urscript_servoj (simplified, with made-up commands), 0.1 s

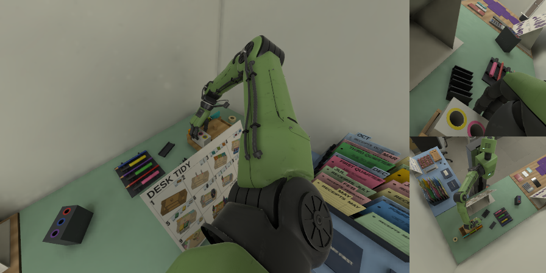R joints -54 126 75 62 52, 449 -421 110, 1 -1 -100, 7 100 -1, 44, tips 15 16 124, 24 76 125, 6 75 125, -11 43 56. Torso joints 630. Base. Head -49 46. Camera 104 -61 606, 46 -52 -72, -75 -66 0
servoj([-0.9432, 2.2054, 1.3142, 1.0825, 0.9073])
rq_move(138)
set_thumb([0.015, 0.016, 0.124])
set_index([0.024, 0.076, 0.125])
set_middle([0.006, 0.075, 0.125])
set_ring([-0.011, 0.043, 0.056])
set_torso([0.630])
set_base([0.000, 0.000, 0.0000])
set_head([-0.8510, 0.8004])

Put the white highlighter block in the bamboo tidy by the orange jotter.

servoj([-0.9436, 2.2090, 1.3110, 1.0844, 0.9098])
rq_move(177)
set_thumb([0.017, 0.046, 0.117])
set_index([0.022, 0.060, 0.122])
set_middle([0.005, 0.061, 0.121])
set_torso([0.622])
